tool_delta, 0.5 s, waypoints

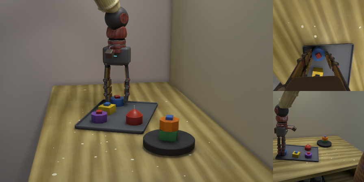R -68 331 1187, 0 100 0, 98 0 -21, 50. Camera 1228, 0 25 97, 100 0 0

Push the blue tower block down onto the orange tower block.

R501500500500500500491
